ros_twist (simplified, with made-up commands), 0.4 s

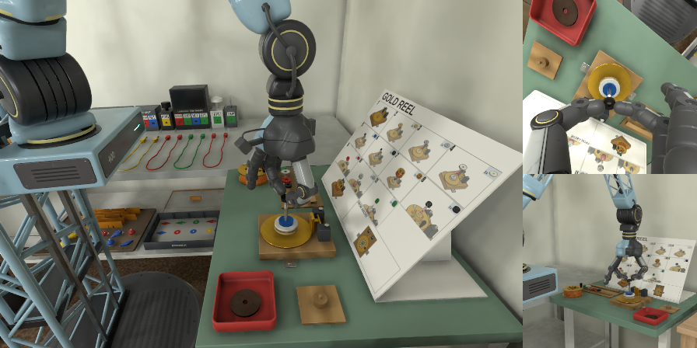R 541 -178 110, 1 0 -100, -40 92 0, 13, tips 0 -20 158, 30 94 176, 0 16 160, -30 95 176. Camera 444 -643 420, 9 88 -47, 99 -12 -4

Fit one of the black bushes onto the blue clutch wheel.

twist: {linear: {x: 0.000, y: 0.000, z: -0.072}, angular: {x: 0.00, y: 0.00, z: 0.00}}
gripper: {position: 0.000}
thumb: {thumb_x: 0.000, thumb_y: 0.000, thumb_z: 0.000}
index: {index_x: 0.000, index_y: 0.000, index_z: 0.000}
middle: {middle_x: 0.000, middle_y: 0.000, middle_z: 0.000}
ring: {ring_x: 0.000, ring_y: 0.000, ring_z: 0.000}
